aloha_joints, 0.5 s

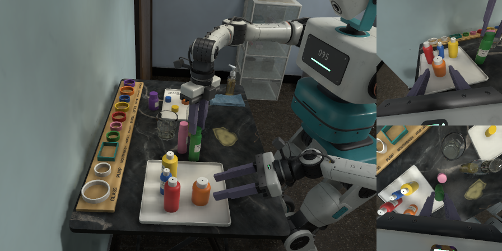R joints 93 2 -85 56 89 -96 -66, 549 2 132, 0 0 -100, -86 -51 0, 29. L joints 71 68 -102 124 -2 -36 -95, 542 203 67, 82 -33 -47, -37 -93 0, 63. Torso joints 268. Base. Camera 848 784 710, -27 -78 -56, -96 28 7
[1.245, 1.191, -1.775, 2.159, -0.043, -0.627, -1.650, 0.49, 1.618, 0.030, -1.475, 0.985, 1.555, -1.675, -1.145, 0.23, 0.268, 0.000, 0.000, 0.000]

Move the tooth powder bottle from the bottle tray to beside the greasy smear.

[1.264, 1.126, -1.794, 2.087, -0.022, -0.618, -1.645, 0.49, 1.618, 0.030, -1.476, 0.984, 1.555, -1.676, -1.145, 0.31, 0.268, 0.000, 0.000, 0.000]
